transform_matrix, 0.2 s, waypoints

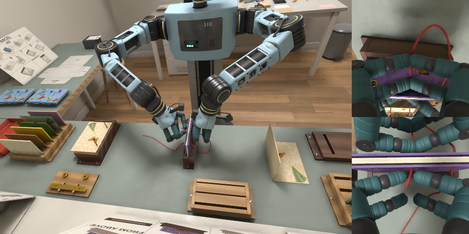R 537 -40 81, 0 52 -85, 100 0 0, 7, tips 19 -11 109, 19 12 109, -19 12 109, -19 -11 109. L 542 16 77, 3 -30 -95, 99 12 0, 0, tips 19 5 107, 19 -5 107, -19 -5 107, -19 5 107. Base. Camera 1024 89 643, -70 -21 -68, -17 98 -13
right matrix: 0.001 1.000 0.002 0.537 0.853 -0.002 0.522 -0.040 0.522 0.001 -0.853 0.081; gripper: 0.007; thumb: 0.019 -0.011 0.109; index: 0.019 0.012 0.109; middle: -0.019 0.012 0.109; ring: -0.019 -0.011 0.109
left matrix: -0.117 0.993 0.035 0.542 0.946 0.122 -0.299 0.016 -0.301 -0.002 -0.954 0.077; gripper: 0.000; thumb: 0.019 0.005 0.107; index: 0.019 -0.005 0.107; middle: -0.019 -0.005 0.107; ring: -0.019 0.005 0.107
base: 0.000 0.000 0.000

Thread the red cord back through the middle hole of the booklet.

right matrix: 0.012 1.000 0.004 0.537 0.855 -0.013 0.518 -0.040 0.518 -0.003 -0.855 0.081; gripper: 0.000; thumb: 0.019 -0.006 0.109; index: 0.019 0.007 0.109; middle: -0.019 0.007 0.109; ring: -0.019 -0.006 0.109
left matrix: -0.125 0.991 0.035 0.543 0.948 0.130 -0.291 0.016 -0.293 -0.003 -0.956 0.076; thumb: 0.019 -0.008 0.096; index: 0.019 0.013 0.089; middle: -0.019 0.013 0.089; ring: -0.019 -0.013 0.089
